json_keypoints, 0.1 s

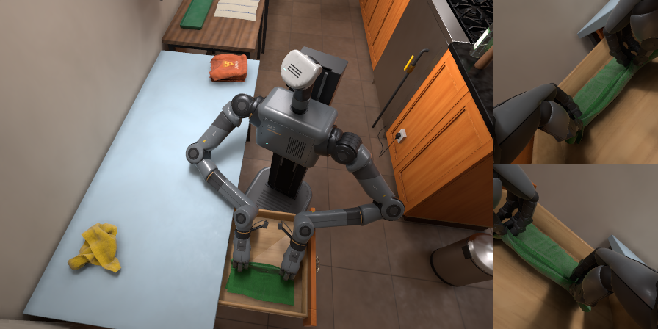R 559 59 708, 15 7 -99, 91 38 17, 3, tips 17 42 121, 25 61 125, 6 62 124, -13 56 121. L 503 221 708, 16 7 -99, -98 -14 -17, 1, tips 18 -42 121, 25 -60 125, 6 -59 125, -13 -52 121. Base. Camera 777 167 1841, -48 -25 -84, -50 87 2
{"right": {"points": [540.6, 50.8, 826.4, 548.8, 54.3, 706.2, 569.4, 62.9, 710.0], "thumb": [17.4, 42.2, 120.9], "index": [24.8, 61.0, 124.8], "middle": [5.6, 61.8, 124.4], "ring": [-13.4, 55.9, 120.9]}, "left": {"points": [483.9, 213.5, 826.5, 492.6, 219.9, 706.5, 513.3, 222.9, 710.0], "thumb": [18.0, -42.1, 121.4], "index": [24.7, -60.0, 125.2], "middle": [5.6, -59.4, 124.8], "ring": [-13.0, -52.3, 121.2]}, "base": [0.0, 0.0, 0.000]}

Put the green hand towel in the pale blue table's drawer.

{"right": {"points": [531.5, 46.5, 818.6, 540.7, 50.4, 698.6, 558.9, 58.1, 701.9], "thumb": [19.5, 61.3, 112.1], "index": [23.7, 44.6, 118.5], "middle": [5.6, 55.2, 121.7], "ring": [-13.5, 56.5, 120.9]}, "left": {"points": [473.9, 210.1, 817.8, 483.1, 216.7, 697.9, 502.6, 219.5, 701.2], "thumb": [20.1, -61.3, 112.3], "index": [23.7, -42.6, 118.4], "middle": [5.6, -51.0, 120.6], "ring": [-13.1, -52.2, 121.2]}}
